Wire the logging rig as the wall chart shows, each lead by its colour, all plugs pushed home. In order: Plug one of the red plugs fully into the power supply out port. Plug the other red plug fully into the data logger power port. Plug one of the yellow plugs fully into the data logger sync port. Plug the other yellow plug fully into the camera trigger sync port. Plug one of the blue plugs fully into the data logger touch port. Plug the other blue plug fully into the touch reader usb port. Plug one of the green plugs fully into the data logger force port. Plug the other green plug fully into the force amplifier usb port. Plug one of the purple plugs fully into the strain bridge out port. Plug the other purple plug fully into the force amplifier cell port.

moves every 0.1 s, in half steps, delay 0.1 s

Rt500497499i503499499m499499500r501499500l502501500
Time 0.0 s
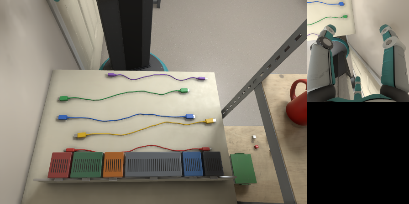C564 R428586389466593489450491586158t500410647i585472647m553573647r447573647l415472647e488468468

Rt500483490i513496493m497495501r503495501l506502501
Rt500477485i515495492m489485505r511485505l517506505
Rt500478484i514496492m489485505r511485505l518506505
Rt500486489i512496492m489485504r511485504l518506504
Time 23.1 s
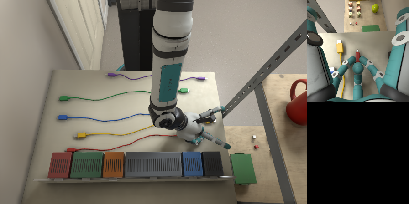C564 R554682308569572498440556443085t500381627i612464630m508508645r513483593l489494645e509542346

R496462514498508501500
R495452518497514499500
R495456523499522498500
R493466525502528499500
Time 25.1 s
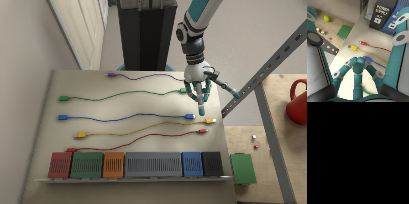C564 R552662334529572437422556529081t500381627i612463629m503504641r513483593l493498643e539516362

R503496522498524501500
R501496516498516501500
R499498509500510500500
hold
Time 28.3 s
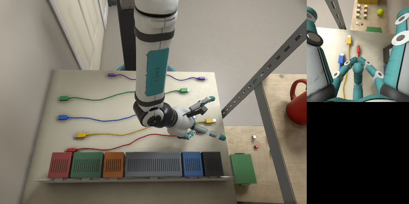C564 R543670310569572507449556435081t500381627i612463629m503504641r513483593l493498643e502532349

hold
Rm505507505l491497504
Rm506509504l490497503
Rm506509504l490497503
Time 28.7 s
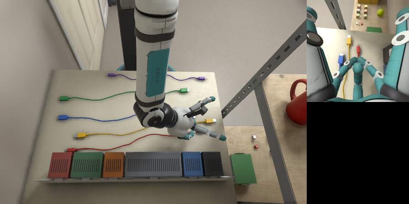C564 R544670310569572507448556435082t500381627i612463629m505506643r513483593l490497644e502532349

Rm506508502l493497502
hold
Rm502503501
hold
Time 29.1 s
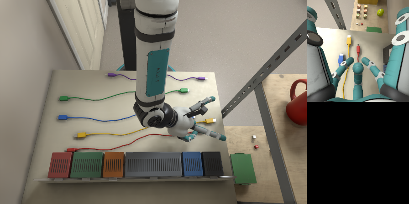C564 R544670310569572507448556435090t500381627i612463629m512515646r513483593l482494646e502532349

Rl499500500
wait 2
R508506504
R520516504500504500500
R533528504500506500500
R539536504500506500500
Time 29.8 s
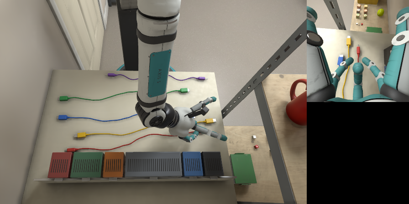C564 R546672310569572507448556436090t500381627i612463629m512516647r513483593l481494647e503534348

R533538504500506500500
R522534504
R511526503
R505516503500502500500
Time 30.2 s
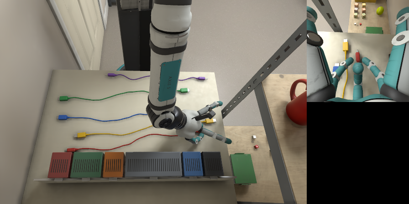C564 R553680310569572504445556438090t500381627i612463629m512516647r513483593l481494647e508540347

R500506500
hold
hold
hold
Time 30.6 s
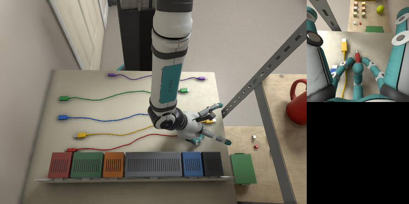C564 R554682310569572504445556438090t500381627i612463629m512516647r513483593l481494647e509542346

R499498503m494491497l510503498
Rm493490496l511504496
Rm493490496l511504496
Rm492490494l512504494
Rm491490493l513505493
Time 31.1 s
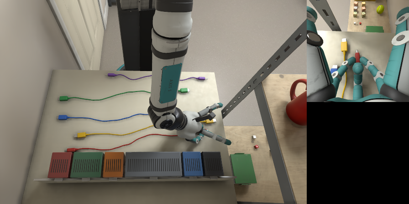C564 R554682310569572504445556438086t500381627i612463629m508510645r513483593l487495645e509542346

hold
Rl511507493
Rm490492493
hold
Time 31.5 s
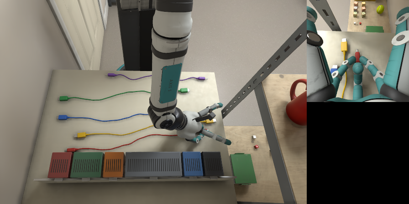C564 R554682310569572504445556438085t500381627i612463629m509508645r513483593l489494645e509542346

hold
R497488503
R497476503
R495462504
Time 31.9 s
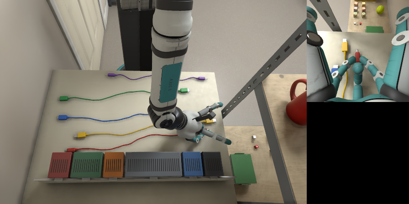C564 R553681311569572504445556438085t500381627i612463629m508508645r513483593l489494645e508542346

R494452508500504500500
R492456515500514500500
R491466519499522498500
R493476523499530498500
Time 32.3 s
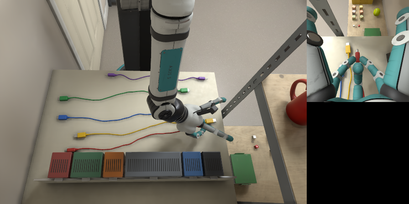C564 R552672313569572499441556442085t500381627i612463629m508508645r513483593l489494645e508532348

R494480527500534500500
R494482529500536500500
R494482527500536500500
R494482527500536500500
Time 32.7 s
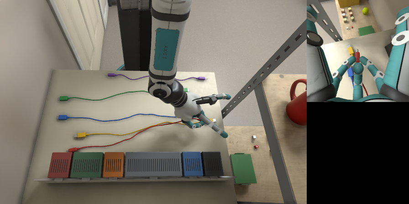C564 R551668317567572481428556459085t500381627i612463629m508508645r513483593l489494645e508524351

R494482527500536500500
R494484527500536500500
R496486528500536500500
R501488529498536501500
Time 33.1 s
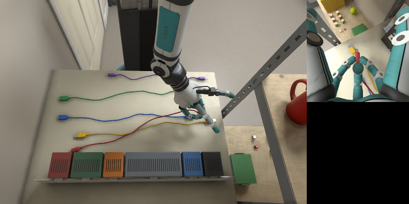C564 R550665322559572464420556481085t500381627i612463629m508508645r513483593l489494645e511519354

R503490529498538501500
R505492528500538500500
R505494530500538500500
R507494529500536500500
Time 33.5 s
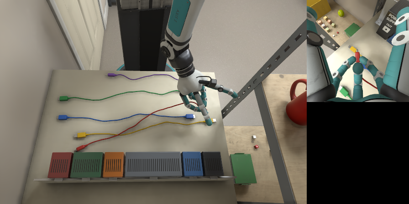C564 R550663328547572449417556503085t500381627i612463629m509508645r513483593l489494645e520516356

R507494529498536501500
R507494529498538501500
R505496530500538500500
R507494527500536500500
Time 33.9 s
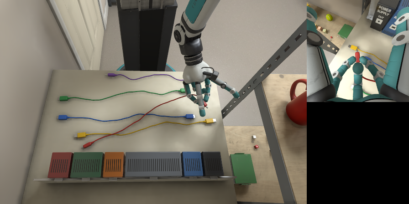C564 R552662334531572438421556526085t500381627i612463629m509508645r513483593l489494645e535516360

R506494525498534501500
R505496522498526501500
R501498516500516500500
R498498507500508500500
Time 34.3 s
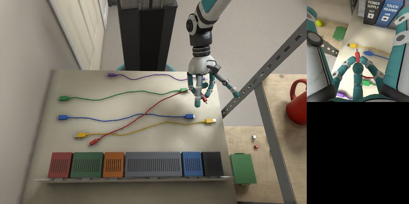C564 R553661338517572433429556542085t500381627i612463629m509508645r513483593l489494645e549516368

hold
R498498501
hold
hold
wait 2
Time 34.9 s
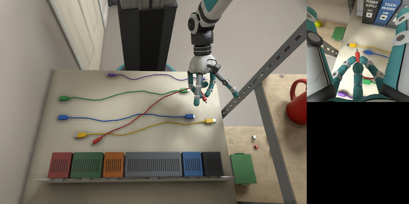C564 R553661339516572432430556543085t500381627i612463629m509508645r513483593l489494645e551516369

hold
hold
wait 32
R497504490500504500500
R497512476500510500500
